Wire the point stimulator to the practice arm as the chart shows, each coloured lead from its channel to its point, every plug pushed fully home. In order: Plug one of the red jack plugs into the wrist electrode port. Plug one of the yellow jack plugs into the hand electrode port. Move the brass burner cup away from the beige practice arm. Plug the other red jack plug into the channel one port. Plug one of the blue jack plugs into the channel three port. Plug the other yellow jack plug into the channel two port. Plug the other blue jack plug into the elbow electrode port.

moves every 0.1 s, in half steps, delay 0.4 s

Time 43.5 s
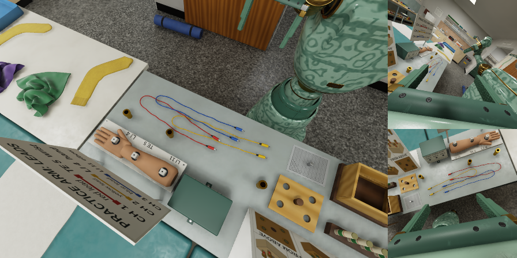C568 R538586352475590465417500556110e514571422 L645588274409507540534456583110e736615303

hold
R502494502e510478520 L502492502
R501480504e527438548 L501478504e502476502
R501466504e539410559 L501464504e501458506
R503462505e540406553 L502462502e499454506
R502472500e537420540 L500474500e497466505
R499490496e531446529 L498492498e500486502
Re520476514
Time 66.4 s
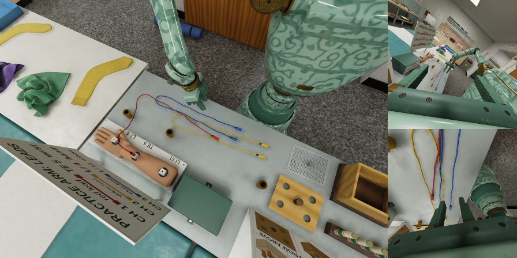C568 R503657343537592491519502598031e475557401 L609581266408507540533456584110e700606297

R562500425495506493500e525690497
R565502421495506493500e536662462
R572504419497504493500e542630435
R575508419497504493500
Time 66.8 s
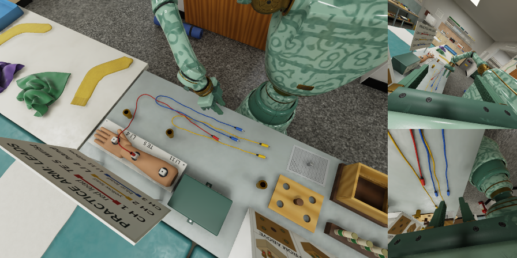C568 R522658335553584486526499596031e472576402 L609581266408507540533456584110e700605297

R574510419497504493500
R571512422497506493500
R570516426495506493500
R559532442495504493500
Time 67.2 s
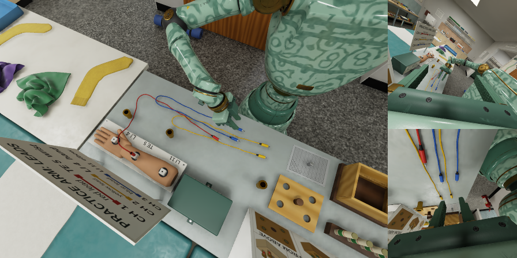C568 R536659319557580483530499595031e479611396 L609581266408507540533456584110e700606296

R543548460
R525550478
R512540492
R504524501500502500500
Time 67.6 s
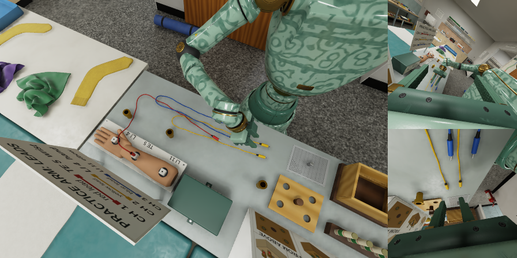C568 R551662301560577479533500594031e490626379 L609581266408507540533456584110e700605296

hold
R500502502
hold
hold
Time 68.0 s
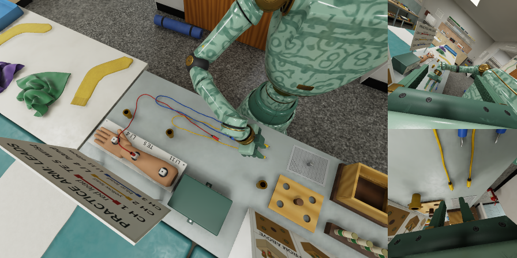C568 R558671295562576478533500594031e497633374 L609581266408507540533456584110e700605296

R502512500
R506526499
R508534500
R511536498498502500500
R511534498e523520507
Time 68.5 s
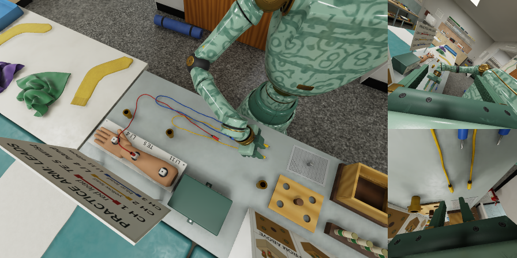C568 R558673296562576478534500594031e498634374 L609581266408507540533456584110e700606296

R508528500
R504516499
R502506500
hold
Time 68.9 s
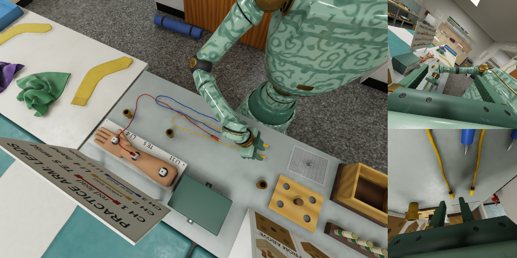C568 R560680295562575478534500594031e501636375 L609581266408507540533456584110e700606296

R500498502500500500469
hold
hold
hold
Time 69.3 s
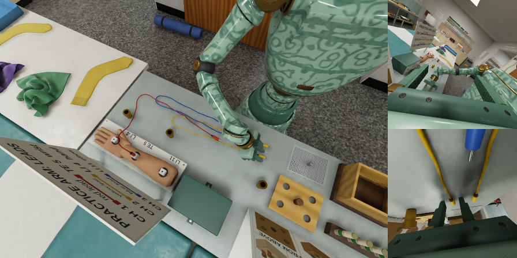C568 R561684295562575477534500594031e503639375 L609581266408507540533456584110e700605297

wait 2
R496486501
R492468498502500502500
R486444487501498504500
R482428476503498507500
